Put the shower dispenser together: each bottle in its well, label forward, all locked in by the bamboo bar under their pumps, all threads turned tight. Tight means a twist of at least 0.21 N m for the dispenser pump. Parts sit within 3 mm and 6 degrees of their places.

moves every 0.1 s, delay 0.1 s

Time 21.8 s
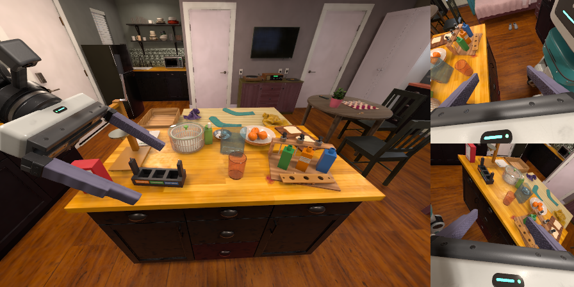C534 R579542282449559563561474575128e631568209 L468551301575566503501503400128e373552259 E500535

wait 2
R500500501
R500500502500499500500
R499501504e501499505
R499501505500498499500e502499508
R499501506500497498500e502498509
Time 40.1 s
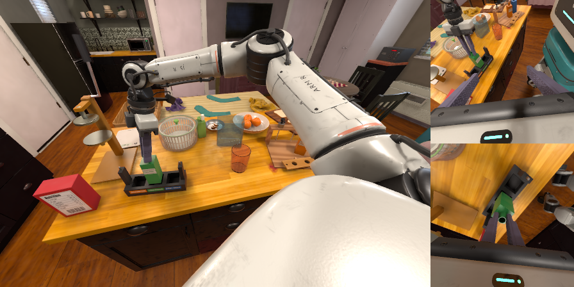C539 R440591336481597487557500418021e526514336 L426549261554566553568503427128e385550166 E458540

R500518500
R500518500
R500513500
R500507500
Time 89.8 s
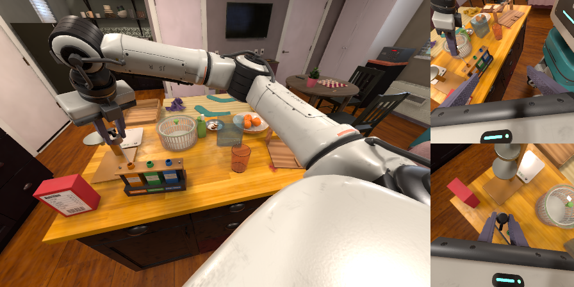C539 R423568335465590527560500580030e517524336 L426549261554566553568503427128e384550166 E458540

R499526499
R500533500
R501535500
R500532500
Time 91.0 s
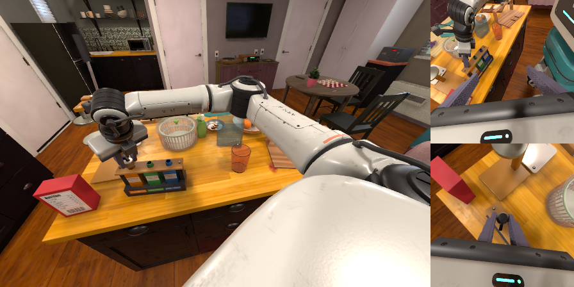C539 R423594335465590527560499580030e519536337 L426549261554566553568503427128e385550166 E458540

hold
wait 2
R501503500500500500537
hold
hold
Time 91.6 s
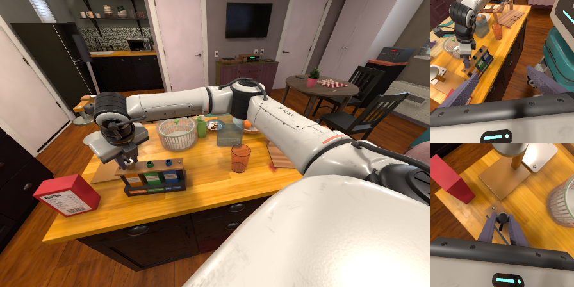C539 R423595335464589527560500580030e519537338 L426549261554566553568503427128e384550166 E458540

R500503500
hold
hold
R500499500498500497500
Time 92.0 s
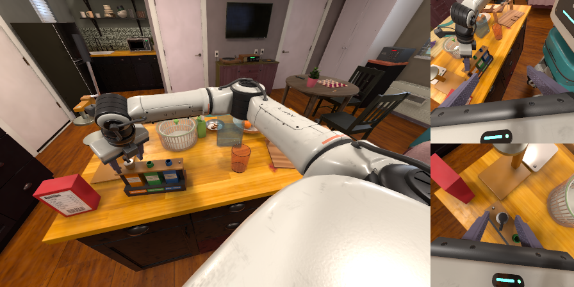C539 R423595335465590527560500580067e519537337 L426549261554566553568503427128e385550166 E458540

R500499500494500492500
R500499500492500489500
R501499499491500488500
R501499499491500488500
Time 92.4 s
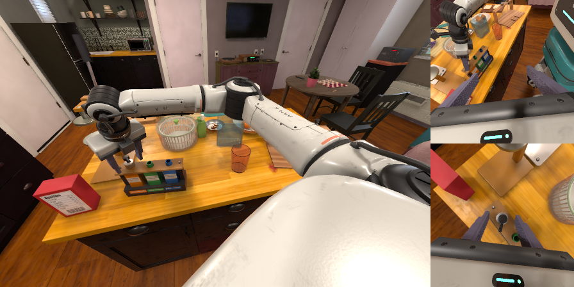C539 R423595335476595519560499580067e512535334 L426549261554566553568503427128e385550166 E458540

R501500500491500488500
R501501500491500488500
R501501499490500488500
R500501499493496491500
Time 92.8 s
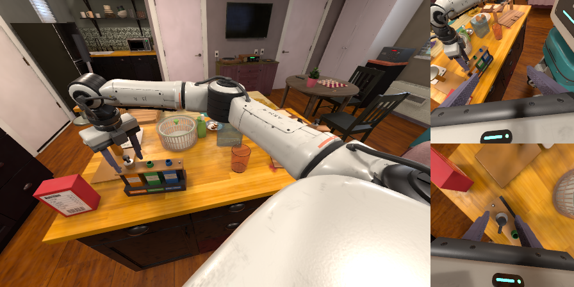C539 R423595335494600505560499580067e500534327 L426549261554566553568503427128e385550166 E458540

R500500500497488496500
R501500501500478499500
R501500501501468500500
R500500501500460501500
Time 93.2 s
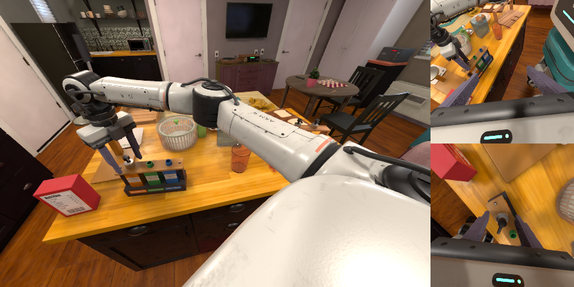C539 R424595334501600500539500592067e497534324 L426549261554566553568503427128e384550166 E458540

R499500501500454501500
R500500500500450500500
R500500500500449500500
R500500500500450500500
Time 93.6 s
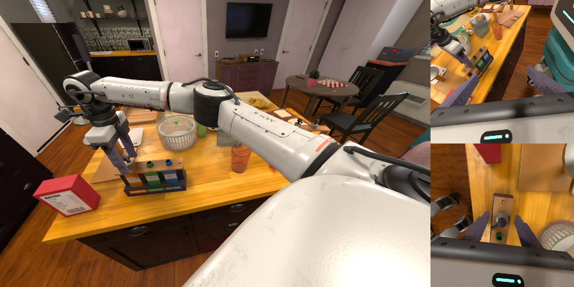C539 R424595334500600500470500595067e498534325 L426549261554566553568503427128e384550166 E458540

R500500500500450500500
R500500500500449500500
R500500500500449500500
R500500500500450500500
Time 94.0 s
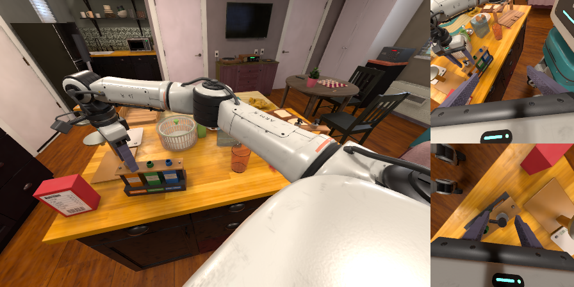C539 R424595334500600500413500549067e498534325 L426549261554566553568503427128e385550166 E458540

R500500500500450500500
R500500500500449500500
R500500500500449500500
R500500500500450500500
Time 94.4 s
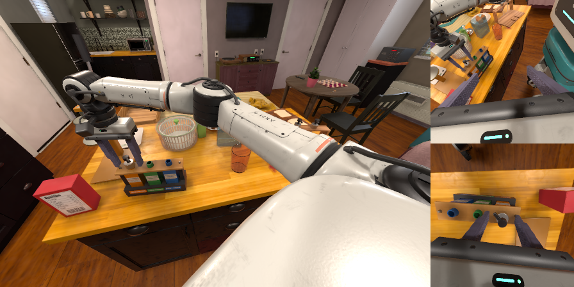C539 R424595334500600500403500475067e498534325 L426549261554566553568503427128e385550166 E458540

R500500500500450500500
R500500500500452500500
R500500500500456500500
R500500500500463500500
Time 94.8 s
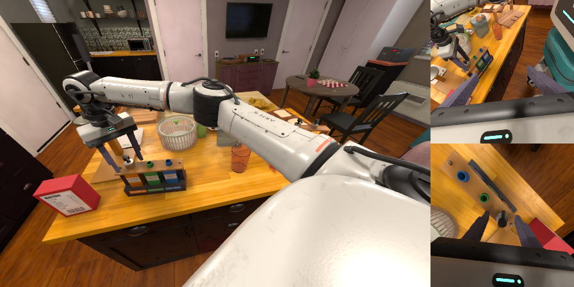C539 R424595334500600500444500417067e498534325 L426549261554566553568503427128e385550166 E458540

R500500500500472500500
R500500500500483500500
R500500500500493500500
hold
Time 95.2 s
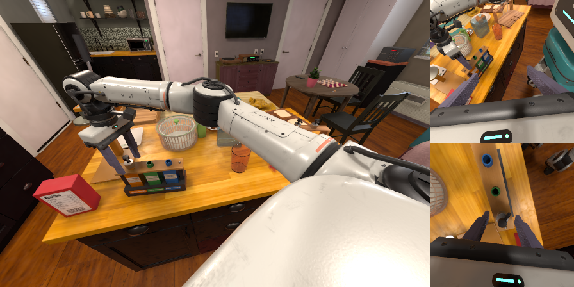C539 R424595334500600500477500403067e498534325 L426549261554566553568503427128e385550166 E458540

hold
R500500500500500500460
R500500500500500500460
R500500500500500500460
hold
R500500500500500500465
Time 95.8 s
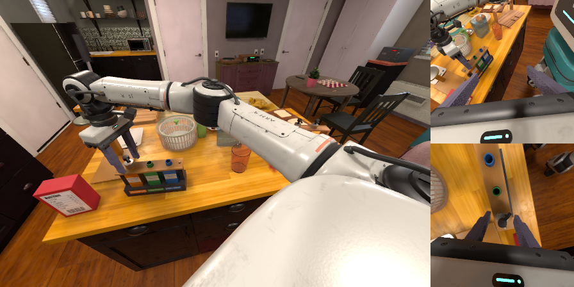C539 R424595334500600500477500403040e498534325 L426549261554566553568503427128e385550166 E458540

hold
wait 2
R500500500500502500500
R500500500500510500500
R500500500500521500500
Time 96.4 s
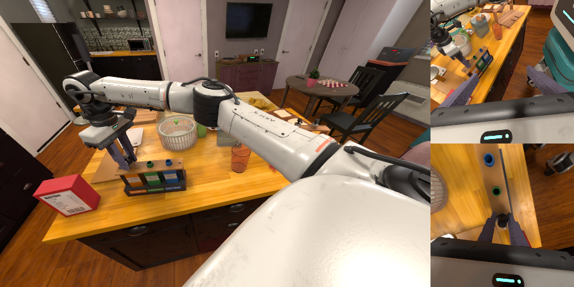C539 R424595334500600500474500403031e498534325 L426549261554566553568503427128e385550166 E458540

R500500501500533500500
R500500501500542500500
R500500500500549500500
R500501500501553500500
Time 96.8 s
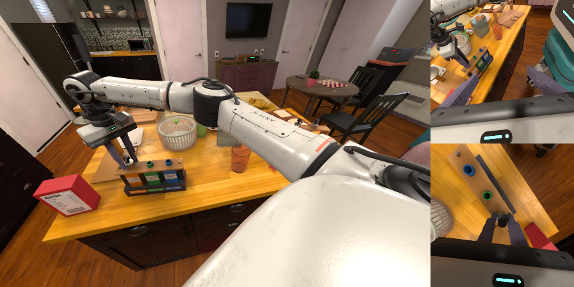C539 R424595334500600500429500430031e498534325 L426549261554566553568503427128e385550166 E458540

R500501500500554500500
R500501501500555500500
R500501501500555500500
R500501500500555500500
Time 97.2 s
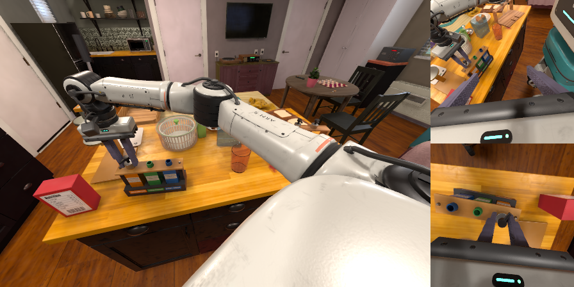C539 R423596334500600500400500503031e498534325 L426549261554566553568503427128e384550166 E458540

R501501500500555500500
R500501500500555500500
R500501501500554499500
R500501500500554499500
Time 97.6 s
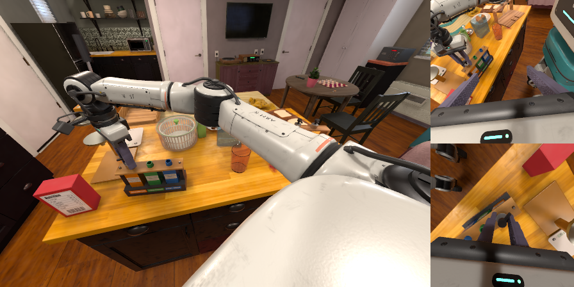C539 R424596334500600500434500575031e498534325 L426549261554566553568503427128e384550166 E458540

R501501500500555500500
R501501500500555500500
R500501500500555500500
R500501500500555499500
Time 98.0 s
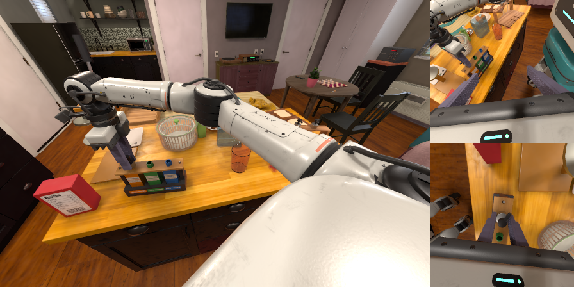C539 R424596334500600500510500599031e498534325 L426549261554566553568503427128e384550166 E458540

R500501500500555500500
R500501500500555500500
R500501500500554500500
R500501500500554500500
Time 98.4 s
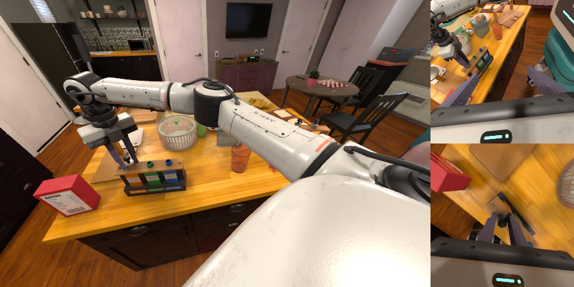C539 R424596334500600500580500560031e498534325 L426549261554566553568503427128e384550166 E458540

R500501500500555500500
R500501500500555500500
R500501500500555500500
R500501500500555500500
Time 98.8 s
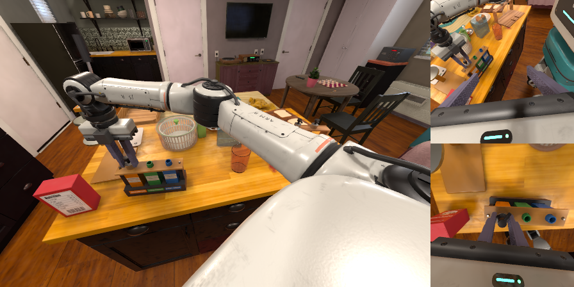C539 R424596334500600500599500483031e498534325 L426549261554566553568503427128e384550166 E458540

R500501500500555500500
R500501500500554500500
R500501500500551500500
R500501501500547500500
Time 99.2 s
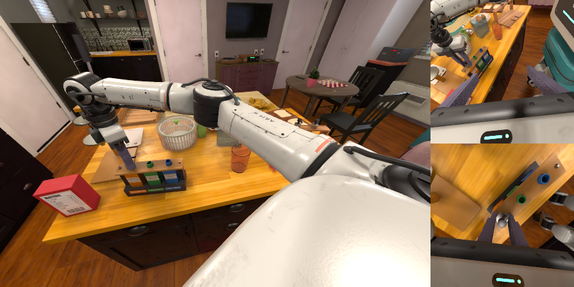C539 R424596334500600500556500417031e498534325 L426549261554566553568503427128e384550166 E458540

R500501501500538500500
R500501501500527500500
R500501501500515500500
hold
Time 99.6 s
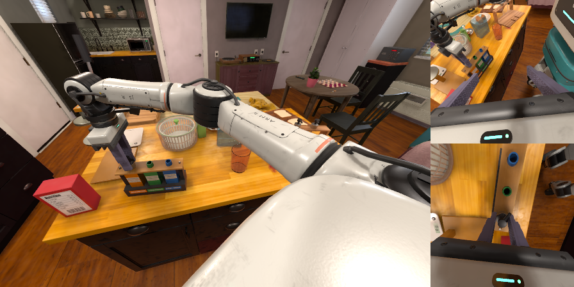C539 R424596334500600500509500400031e498535325 L426549261554566553568503427128e384550166 E458540

hold
R500501500501500500537
hold
hold
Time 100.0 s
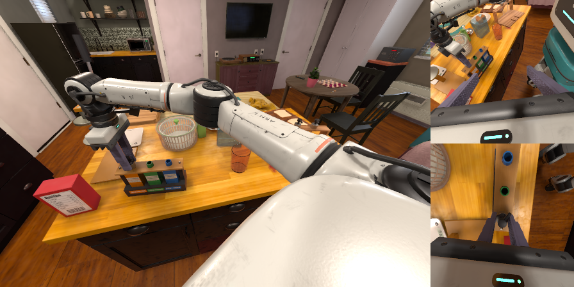C539 R424596334500600500507500400031e498534325 L426549261554566553568503427128e384550166 E458540

hold
hold
hold
R500499500500498500500
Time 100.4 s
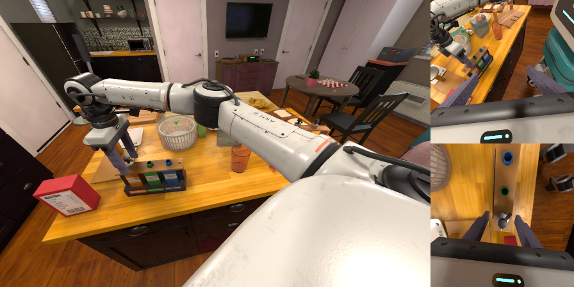C539 R424597334500600500507500400068e498535325 L426549261554566553568503427128e385550166 E458540

R500498500500492500500
R500496500500483500500
R500497500500472500500
R500499500500462500500
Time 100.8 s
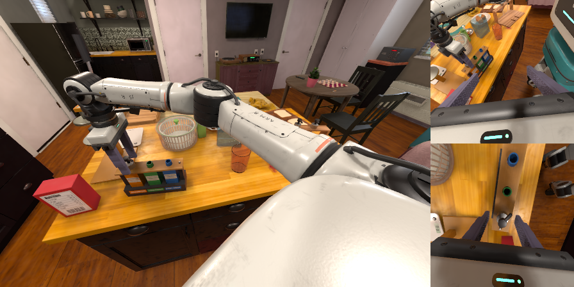C539 R424596334500600500525500403068e498534325 L426549261554566553568503427128e385550166 E458540

R500500500500455500500
R500500500500451500500
R500500500500449500500
R500500500500448500500
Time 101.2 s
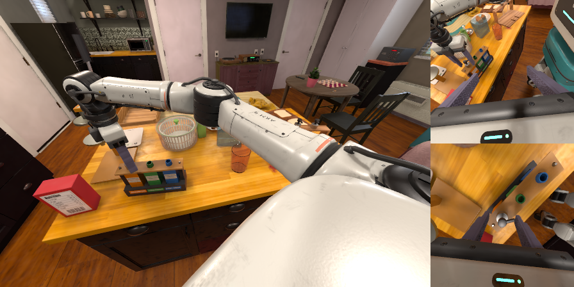C539 R424595334500600500581500441068e498534325 L426549261554566553568503427128e385550166 E458540

R500500500500448500500
R500500500500448500500
R500500500500448500500
R500500500500449500500
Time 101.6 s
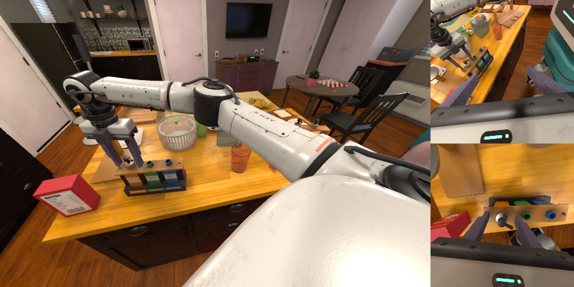C539 R424596334500600500599500515068e498534325 L426549261554566553568503427128e385550166 E458540

R500500500500449500500
R500500500500448500500
R500500500500448500500
R500500500500448500500
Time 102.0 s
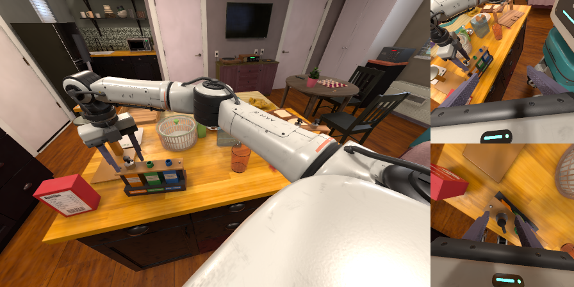C539 R424596334500600500560500580068e498534325 L426549261554566553568503427128e385550166 E458540

R500500500500448500500
R500500500500448500500
R500500500500449500500
R500499500500449500500
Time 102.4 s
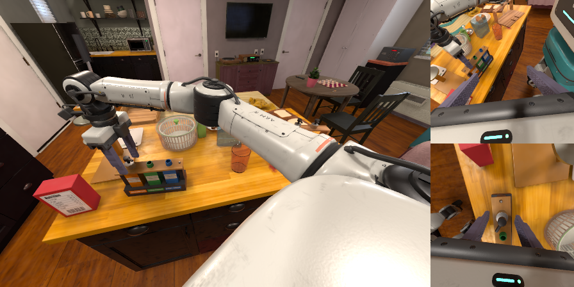C539 R424596334500600500487500599068e498534325 L426549261554566553568503427128e385550166 E458540

R500499500499448500500
R500500500499448500500
R499501500500448500500
R500500500500448500500
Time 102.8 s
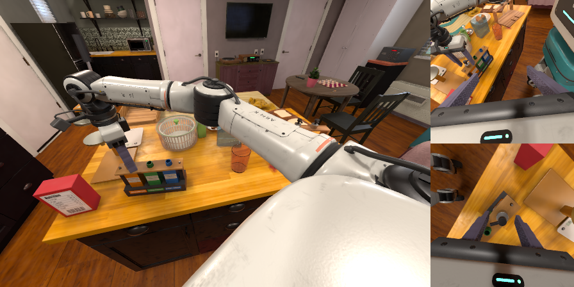C539 R424595334500600500421500562068e498534325 L426549261554566553568503427128e385550166 E458540

R500500500500448500500
R500500500500449500500
R500500500500449500500
R500500500500448500500
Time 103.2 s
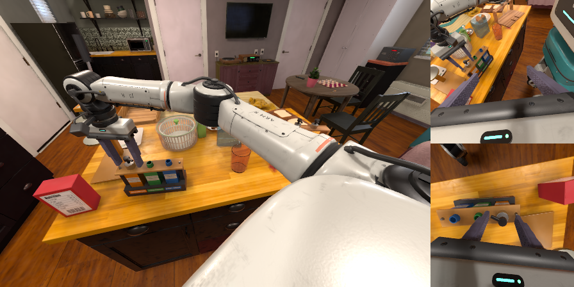C539 R424595334500600500401500489068e498534325 L426549261554566553568503427128e385550166 E458540

R500500500500448500500
R500500500500449500500
R500500500500453500500
R500500500500458500500
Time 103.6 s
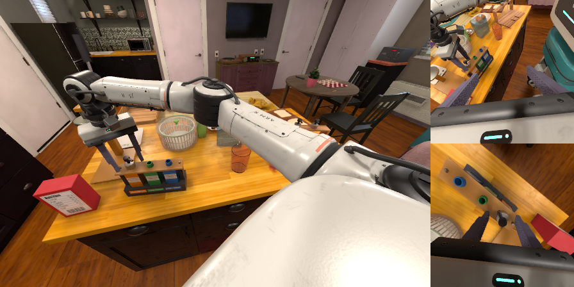C539 R424595334500600500436500423068e498534325 L426549261554566553568503427128e385550166 E458540

R500500500500467500500
R500500500500477500500
R500500500500488500500
hold
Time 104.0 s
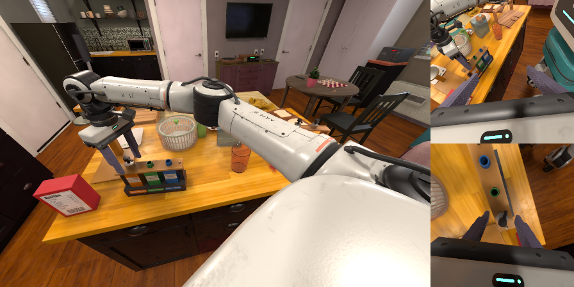C539 R424595334500600500475500403068e498534325 L426549261554566553568503427128e385550166 E458540

hold
R500500500500500500460
R500500500500500500460
R500500500500500500460
